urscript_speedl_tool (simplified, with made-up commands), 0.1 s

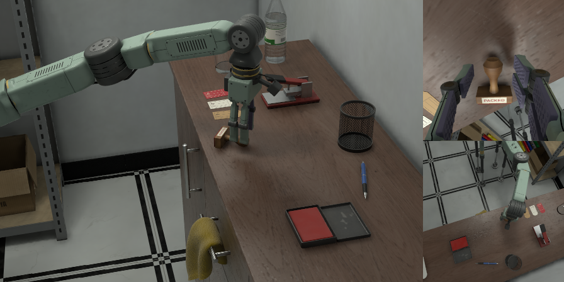R 46 857 1431, -3 100 2, -41 0 -91, 53. Camera 1726, -2 53 85, 100 4 0

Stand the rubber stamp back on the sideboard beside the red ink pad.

speedl(in_tool([-0.002, 0.000, 0.058, -0.05, 0.02, -0.02]), a=5)
rq_move(155)
